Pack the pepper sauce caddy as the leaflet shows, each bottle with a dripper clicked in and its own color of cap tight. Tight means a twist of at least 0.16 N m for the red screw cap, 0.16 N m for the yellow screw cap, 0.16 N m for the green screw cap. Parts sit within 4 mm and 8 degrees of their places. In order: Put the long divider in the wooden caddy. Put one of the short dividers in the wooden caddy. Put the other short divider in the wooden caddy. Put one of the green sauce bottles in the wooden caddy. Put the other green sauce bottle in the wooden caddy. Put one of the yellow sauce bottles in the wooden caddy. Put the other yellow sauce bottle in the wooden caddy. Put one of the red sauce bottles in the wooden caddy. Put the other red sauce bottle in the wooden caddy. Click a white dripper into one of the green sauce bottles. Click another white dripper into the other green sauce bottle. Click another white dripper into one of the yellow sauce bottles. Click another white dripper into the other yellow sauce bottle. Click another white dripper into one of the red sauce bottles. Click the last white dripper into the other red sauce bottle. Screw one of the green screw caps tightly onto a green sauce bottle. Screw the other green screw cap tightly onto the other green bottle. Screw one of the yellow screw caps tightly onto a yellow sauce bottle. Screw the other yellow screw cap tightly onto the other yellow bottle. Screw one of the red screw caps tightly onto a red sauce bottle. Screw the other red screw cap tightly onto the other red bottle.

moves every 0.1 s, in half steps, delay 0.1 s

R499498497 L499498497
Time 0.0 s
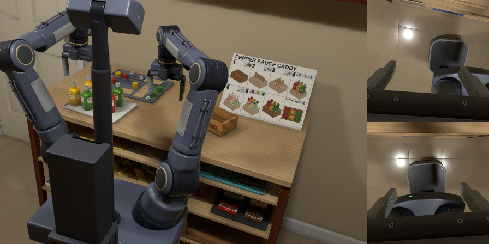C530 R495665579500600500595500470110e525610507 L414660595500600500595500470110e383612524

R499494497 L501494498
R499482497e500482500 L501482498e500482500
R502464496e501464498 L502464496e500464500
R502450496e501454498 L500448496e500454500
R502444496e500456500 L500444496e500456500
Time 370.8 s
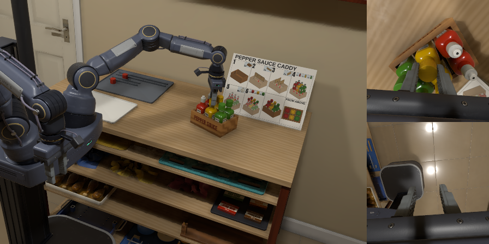C530 R423682473500600500461500408040e359591505 L548707653499600500495500600029e472640669

hold
hold
L498498499501498498510
hold
L500498500501500498500
L500498500
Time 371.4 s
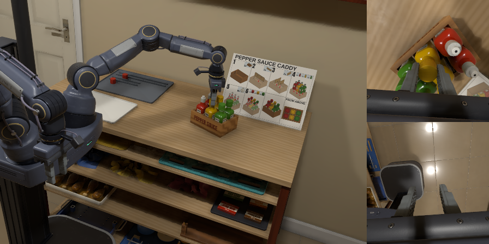C530 R423682473500600500461500408040e359591505 L548707653499600500498500600032e472640669

hold
hold
L496498500500476500500
L496498500500434500500
L498498499501402498500e500492496
L498498499501392498500
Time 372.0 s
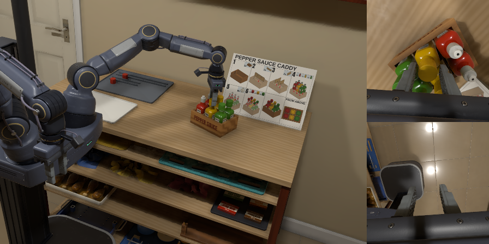C530 R423682473500600500461500408040e359591505 L548707653500600500478500597039e472639669

L497498501498390499500
L496498500498390499500
L497496501500390500500
L496498498500390500500e501490489
L498498499500388500500
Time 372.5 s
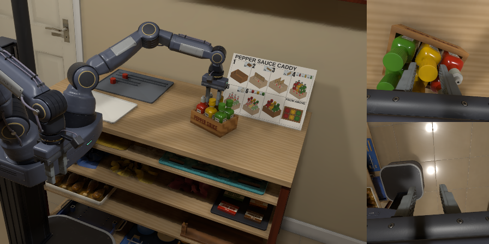C530 R423682473500600500461500408040e359591505 L548707653500600500407500537039e472636667

L496498498500390500500
L497496501501388498500e500490491
L496498500500388500500
L496498500500390500500
L496498498500390500500
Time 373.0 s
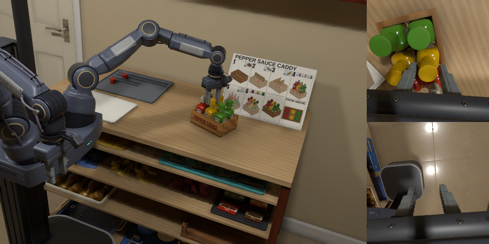C530 R423682473500600500461500408040e359591505 L548707653500600500419500442039e471633665

L496498498500390500500
L498498499500390500500e501492489
L498498499501390498461
L498498499501390498500
L496498498498414499500
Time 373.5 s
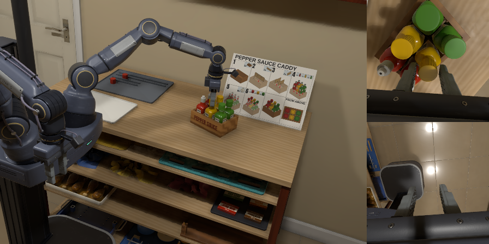C530 R423682473500600500461500408040e359591505 L548708653500600500504500400039e472630661

L497496501498456499500
L497498501500488500500
hold
hold
hold
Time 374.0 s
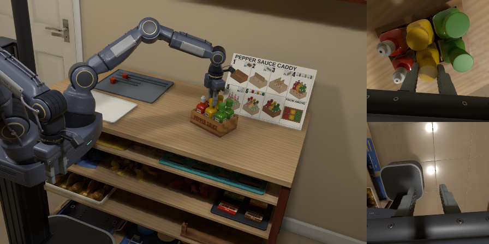C530 R423682473500600500461500408040e359591505 L548708653500600500541500409030e472629659

hold
L498498499500528500500
L498498499500556500500
L497498501500572500500e498512512
L497498501500572500500
L497498501500572500500
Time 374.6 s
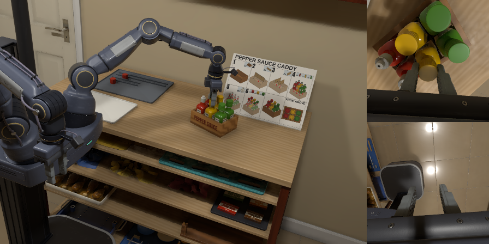C530 R423682473500600500461500408040e359591505 L548708653500600500504500400030e472630661

L498498499500572500500
L498498499500572500500
L498498499500572500500
L498498499500572500500
L498498499500570500500e498512512
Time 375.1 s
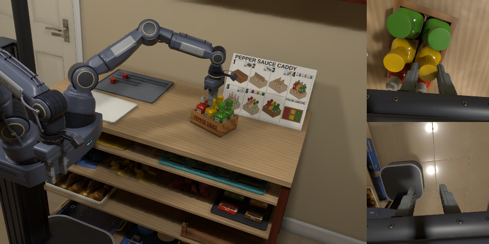C530 R423682473500600500461500408040e359591505 L548708653499600500443500418030e472632663

L498498499500570500500
L498498499498570499500
L498498499500486500500
L496498498
hold
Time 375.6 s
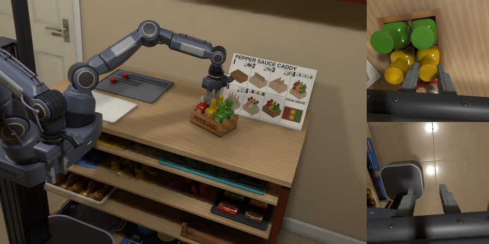C530 R423682473500600500461500408040e359591505 L548708653499600500424499436030e472634664

hold
hold
L497498501500494500500
L497498501500488500510
hold
hold
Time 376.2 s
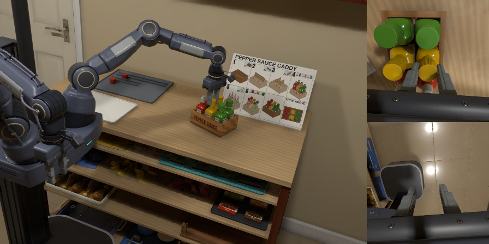C530 R423682473500600500461500408040e359591505 L548708653499600499428499431030e472633664

hold
hold
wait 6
L496496498
hold
L498498499
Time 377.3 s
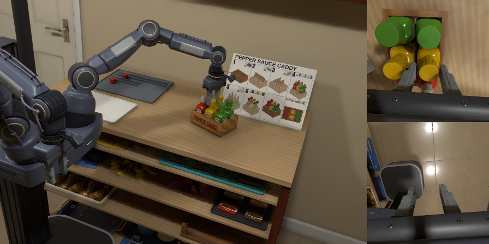C530 R423682473500600500461500408040e359591505 L548708653499600500429499430040e472633664

hold
L498494499
L498468499
L496440503501496498500
L487426520501484498500
L477436540500468500500
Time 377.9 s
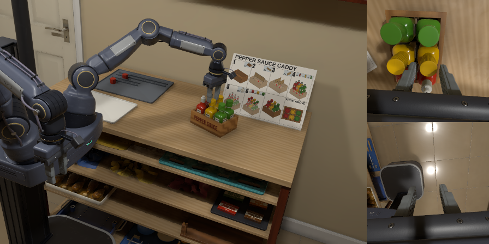C530 R423682473500600500461500408040e359591505 L548702653500600500429500429040e471631663

L468464562500448500500e470480523
L463488575500434500500
L459504583500430500500
L458506584500430500500
L456508585500428500500
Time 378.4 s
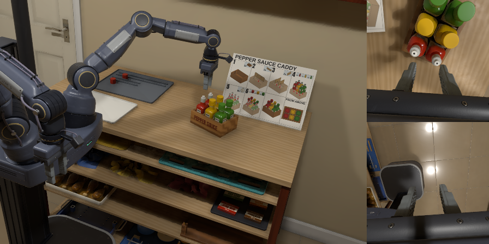C530 R423682473500600500461500408040e359591505 L540694669500600500467500405040e463624668

L455508582500428500500
L455506578500430500500
L450506578500430500503
L447506576501430498500
L446508573501430498500e467490519
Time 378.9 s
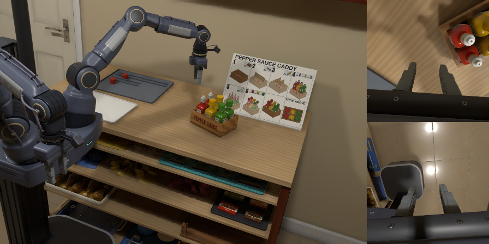C530 R423682473500600500461500408040e359591505 L529696690500600500531500405040e454621673

L443506574500428500500
L442506569498430499500
L441504566500432500500
L437504564500432500500
L435506561500430500500
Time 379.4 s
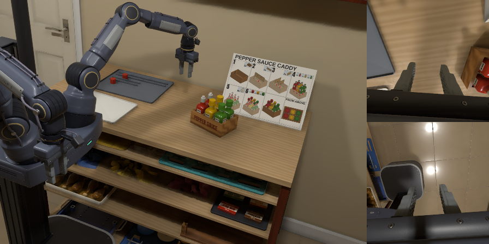C530 R423682473500600500461500408040e359591505 L515699709500600500581500442043e447618676

L432504561501430498500
L431504559500430500500
L430504556500430500500
L428502552500430500500e473490508
L427500550500432500503e471490508
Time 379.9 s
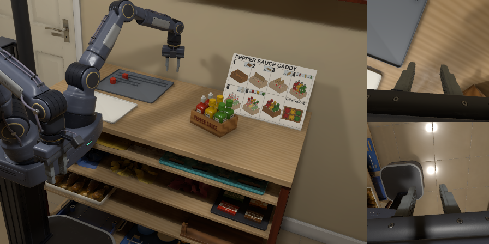C530 R423682473500600500461500408040e359591505 L498701724500600500600500502043e441615678

L423502548500430500500
L422502545500428500500
L421500543500428500500
L418500541500428500500
L417502538500430500500
